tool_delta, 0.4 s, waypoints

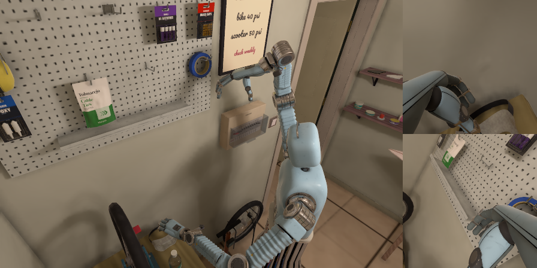R 141 415 879, 0 100 0, -97 0 24, 108, tips 16 23 126, 25 155 127, 7 155 127, -11 156 122, -28 156 103. L -176 1213 761, -14 98 11, 78 18 -60, 68, tips 16 -47 128, 25 -131 127, 6 -131 127, -11 -132 122, -28 -135 106. Camera 1327, 0 57 82, 100 0 0

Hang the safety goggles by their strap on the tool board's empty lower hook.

R500500500 L499511557503501500490t500494500i500506500m500506500r500506500l500507500
